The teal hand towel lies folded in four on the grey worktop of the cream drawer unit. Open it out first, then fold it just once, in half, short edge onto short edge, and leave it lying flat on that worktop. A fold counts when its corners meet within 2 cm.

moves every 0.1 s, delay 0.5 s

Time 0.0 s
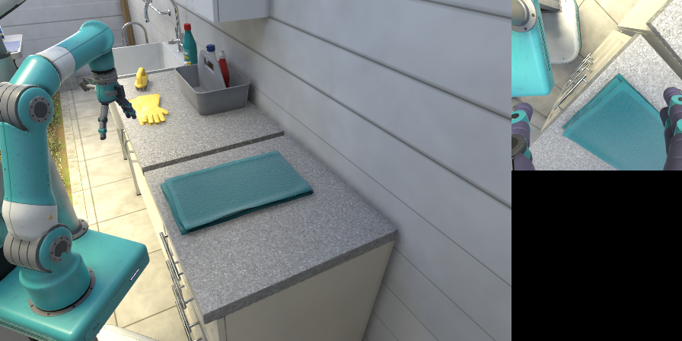C535 R404614466500600500530500595106t500437622i510562623m490562623e388571404

hold
R506503500500502500500
R516509500501506500500
R530517500499510500500
R541523501497514501500
R548527502497517500500
R550528501499517499500
R550527500500517499500
R550527501501518499500
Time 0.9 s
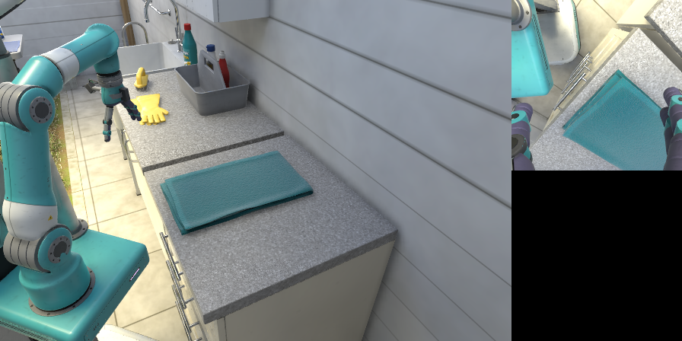C535 R408616466500600501536499593106t500437622i510562623m490562623e389571404

R550528501501518499500
R550528501501517499500
R550527501501517499500
R550527501501517498500
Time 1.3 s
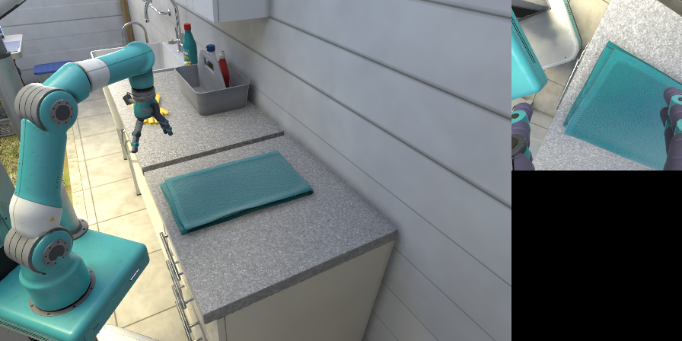C535 R428627467499600497556503582106t500437622i510562623m490562623e397575410

R548528501501517498500
R547528501501516499500
R541526502501512499500
R533524502
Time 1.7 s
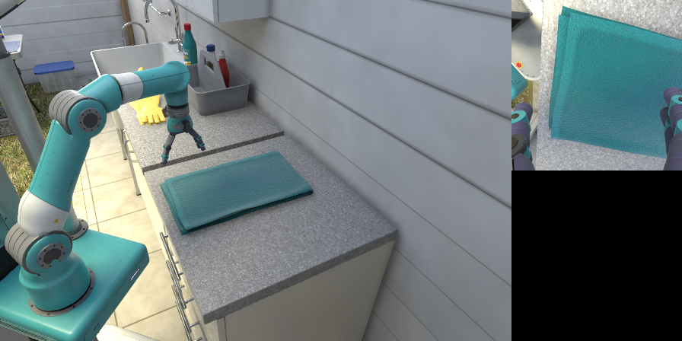C535 R449639467499600498576502565106t500437622i510562623m490562623e408581416

R526523502
R522525503
R518523503
R514518502
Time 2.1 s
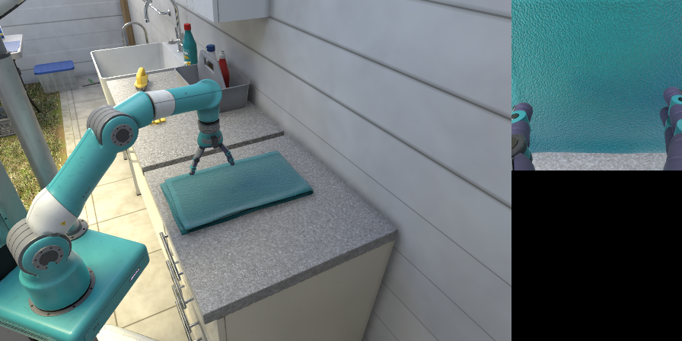C535 R469651468499600499589501546106t500437622i510562623m490562623e421592421

R508511501
hold
R501500500
hold
